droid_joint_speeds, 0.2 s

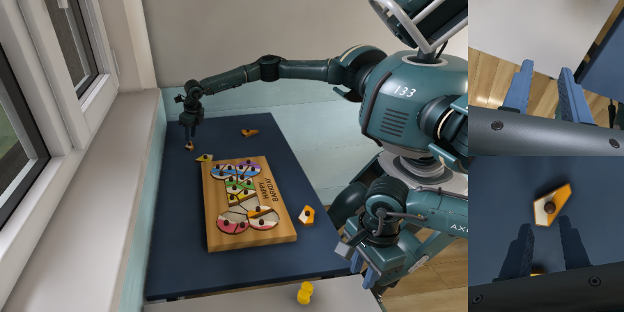R joints 85 46 -95 51 -96 73 -131, 608 -459 63, 15 -13 -98, -67 -74 0, 28. L joints 100 78 -105 126 89 -84 -128, 346 316 105, -1 0 -100, 5 -100 0, 28. Torso joints 308. Base. Camera 679 622 656, -19 -82 -55, -97 25 -4

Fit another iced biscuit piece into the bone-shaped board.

[-0.15, -0.06, 0.06, -0.32, 0.10, -0.19, -0.57, 0.75, 0.00, 0.01, 0.00, 0.01, 0.00, 0.00, 0.00, 0.75, 0.000, 0.000, 0.000, 0.00]
